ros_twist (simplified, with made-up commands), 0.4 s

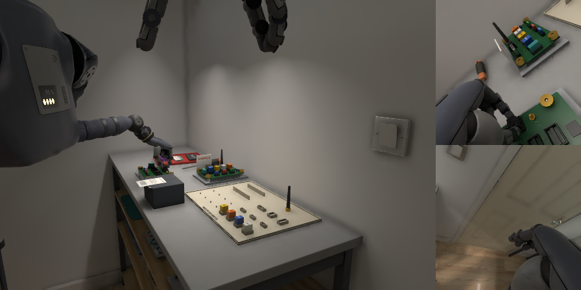R 399 -272 453, 0 0 -100, 100 0 0, 96, tips 15 -12 123, 21 106 124, 4 106 125, -13 107 122, -28 104 102. L 239 671 53, 5 1 -100, -93 -37 -5, 5, tips 16 -33 124, 16 -60 125, 7 -45 63, -10 -43 56, -22 -41 51. Base. Camera 390 -574 414, 6 97 -21, 100 -6 0

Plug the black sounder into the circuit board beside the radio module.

right_twist: {linear: {x: 0.000, y: 0.000, z: 0.000}, angular: {x: 0.00, y: 0.00, z: 0.00}}
right_gripper: {position: 0.096}
right_thumb: {thumb_x: 0.000, thumb_y: 0.000, thumb_z: 0.000}
right_index: {index_x: 0.000, index_y: 0.000, index_z: 0.000}
right_middle: {middle_x: 0.000, middle_y: 0.000, middle_z: 0.000}
right_ring: {ring_x: 0.000, ring_y: 0.000, ring_z: 0.000}
right_little: {little_x: 0.000, little_y: 0.000, little_z: 0.000}
left_twist: {linear: {x: -0.004, y: 0.000, z: -0.006}, angular: {x: 0.00, y: 0.00, z: 0.00}}
left_gripper: {position: 0.000}
left_thumb: {thumb_x: 0.000, thumb_y: 0.000, thumb_z: 0.000}
left_index: {index_x: 0.000, index_y: 0.000, index_z: 0.000}
left_middle: {middle_x: 0.000, middle_y: 0.000, middle_z: 0.000}
left_ring: {ring_x: 0.000, ring_y: 0.000, ring_z: 0.000}
left_little: {little_x: 0.000, little_y: 0.000, little_z: 0.000}
cmd_vel: {linear: {x: 0.000, y: 0.000}, angular: {z: 0.000}}
